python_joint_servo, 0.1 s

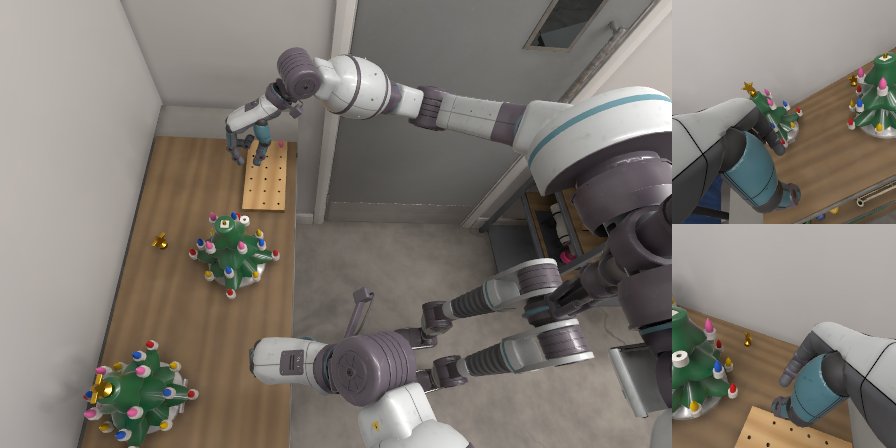R joints 32 49 -1 107 55 -76 27, 685 -422 197, 6 30 -95, 99 -11 3, 8, tips 21 38 154, 24 78 155, 9 54 93. L joints 110 49 -98 125 56 -72 80, 621 83 275, 0 -7 -100, -100 9 -1, 30, tips 22 -23 153, 22 -93 155, 9 -54 93. Torso joints 540. Base. Camera 614 178 995, -14 -44 -88, -99 12 10
right.servo_j([0.557, 0.852, -0.012, 1.866, 0.961, -1.333, 0.471])
right.gripper.move(0.008)
right.move_thumb(0.021, 0.038, 0.154)
right.move_index(0.024, 0.078, 0.155)
right.move_middle(0.009, 0.054, 0.093)
left.servo_j([1.923, 0.854, -1.705, 2.188, 0.986, -1.249, 1.394])
left.gripper.move(0.030)
left.move_thumb(0.022, -0.023, 0.153)
left.move_index(0.022, -0.093, 0.155)
left.move_middle(0.009, -0.054, 0.093)
torso.move(0.540)
base.move(0.000, 0.000, 0.000)

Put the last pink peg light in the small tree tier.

right.servo_j([0.418, 0.871, 0.100, 1.884, 0.937, -1.284, 0.532])
right.move_middle(0.009, 0.054, 0.092)
left.servo_j([1.923, 0.853, -1.705, 2.187, 0.986, -1.251, 1.394])
